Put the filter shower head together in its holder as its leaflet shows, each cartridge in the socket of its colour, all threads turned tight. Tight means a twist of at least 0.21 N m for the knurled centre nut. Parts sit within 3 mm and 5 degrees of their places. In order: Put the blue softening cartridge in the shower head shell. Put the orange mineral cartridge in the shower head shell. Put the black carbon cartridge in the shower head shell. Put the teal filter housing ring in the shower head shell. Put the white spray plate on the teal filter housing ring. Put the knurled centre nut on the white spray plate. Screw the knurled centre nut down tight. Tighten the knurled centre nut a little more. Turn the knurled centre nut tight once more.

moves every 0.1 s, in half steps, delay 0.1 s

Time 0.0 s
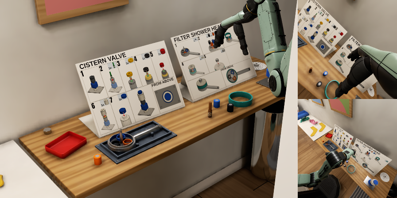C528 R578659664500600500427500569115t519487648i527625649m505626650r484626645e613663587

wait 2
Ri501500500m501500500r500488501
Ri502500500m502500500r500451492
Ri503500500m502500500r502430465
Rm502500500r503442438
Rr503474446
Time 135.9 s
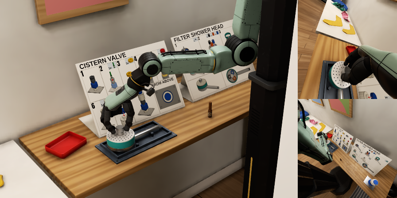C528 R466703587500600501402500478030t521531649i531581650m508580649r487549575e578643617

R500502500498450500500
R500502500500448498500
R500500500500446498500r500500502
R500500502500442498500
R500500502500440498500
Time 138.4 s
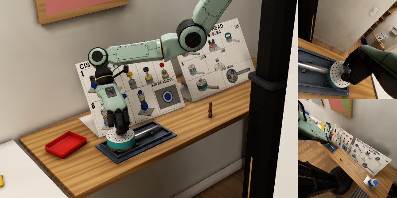C528 R466703587500600500534500406023t519533649i531576650m508575650r487549579e536629618

R500500500500570500500t502512497i499496498
R502500500500582500500i499495499m500496499r500500497
R502500500500582502500r500500497
R502500498500580502500r500500497
R502500498500574502500r500501497
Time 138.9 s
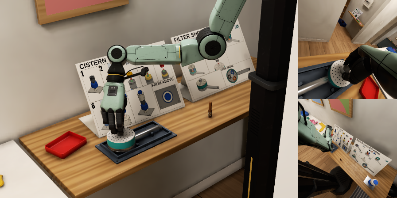C528 R466703587501600500466501406020t519536648i530577650m508574649r487549574e558639619

R502500498500568502500r500501497
R502500498500564502500
R499500496500558502500r500501497
R499500496500554502500
R499500496500552502500
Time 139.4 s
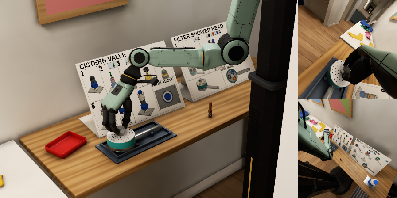C528 R466703588501600500415501447020t518535648i530576650m508573649r487551569e574643618

R499500496500550502500t503511498r500501498
R499500496502550502500
R497500496502550500500
R497500496500550500500
R497500496500550502500t504512497
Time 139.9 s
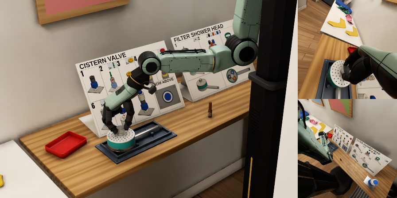C528 R466703588501600500400501493020t518535649i530576650m508573649r487552567e578643617

R497500496502552502500
R497500494502554500500
R495500495500556500500
R495500495500560500500
R495502497502564500500
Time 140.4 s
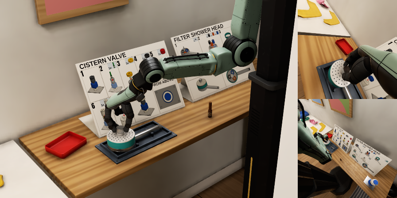C528 R466703588500600499408501540020t518535648i530576650m508573649r487552567e574643613

R495502495502568500500
R495500495502572500500t505512498m499497499
R493500495502578500500
R493500497502582498500
R493500497502580498500
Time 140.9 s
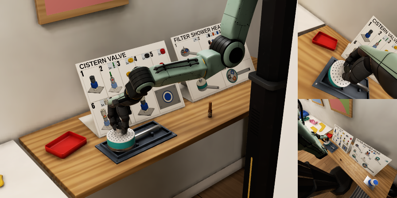C528 R467703587500600500456500590020t518536649i530576650m507573649r487552567e557637602

R493500497502568500500t506511497
R494500499502550500500
R494500499500526498500t506509498
hold
hold
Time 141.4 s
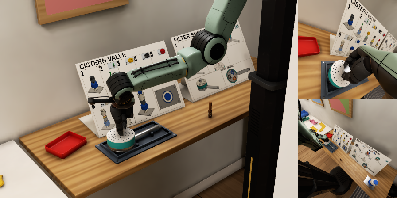C528 R467703587500600500501500600020t519536649i530577650m507574649r487552567e545632596

R498500500500500500500t505510497i500495498
hold
hold
hold
hold
